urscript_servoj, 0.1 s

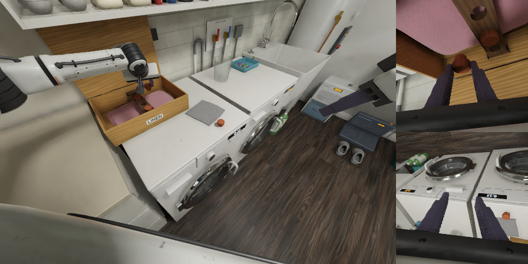R joints 138 65 -118 118 92 -76 16, 493 -299 260, 50 0 -86, -50 82 -29, 52. L joints 94 44 -100 78 52 -66 73, 703 377 136, 61 33 -72, -47 88 0, 34. Torso joints 367. Base. Camera 146 14 482, 64 12 -76, 18 -98 0
servoj([2.4168, 1.1284, -2.0676, 2.0570, 1.5974, -1.3219, 0.2756]) # right
rq_move(151) # right
servoj([1.6387, 0.7674, -1.7380, 1.3643, 0.9142, -1.1575, 1.2751]) # left
rq_move(187) # left
set_torso([0.367])
set_base([0.000, 0.000, 0.0000])

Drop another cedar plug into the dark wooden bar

servoj([1.6396, 0.8061, -1.7632, 1.2821, 0.9387, -1.1051, 1.2356]) # left
rq_move(198) # left
set_base([0.000, 0.000, 0.0001])
